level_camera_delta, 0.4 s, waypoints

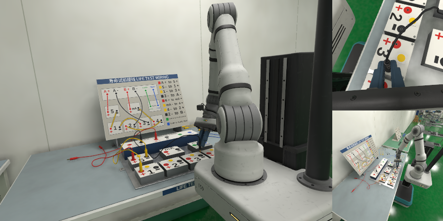R 138 325 845, -40 81 -42, -73 0 68, 11. Base. Camera 421, -1 19 98, 100 7 0

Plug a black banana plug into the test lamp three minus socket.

R501510503500500500490 B500500500
